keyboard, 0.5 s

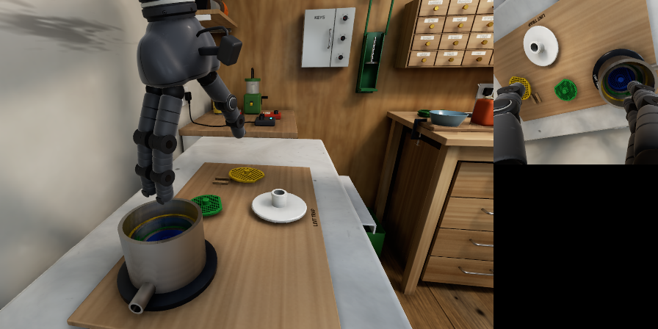R -68 121 355, 9 98 19, -56 21 -80, 152, tips 0 -92 177, 15 91 178, -15 91 178. Camera 287, -1 37 93, 100 1 0

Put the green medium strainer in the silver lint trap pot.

> d14 f18 w78 l1
